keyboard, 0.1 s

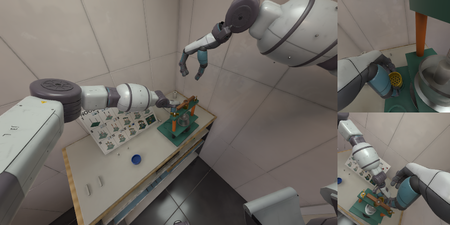R 105 252 495, -2 100 0, -76 -2 65, 42, tips 21 27 153, 34 89 155, 9 90 155. L 62 651 605, 20 97 -13, -50 -1 -87, 49, tips 21 -22 153, 34 -91 154, 9 -92 154. Base. Head -15 46. Camera 1539, 0 72 70, 100 0 0

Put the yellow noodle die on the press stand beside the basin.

L> d1 f3 x15
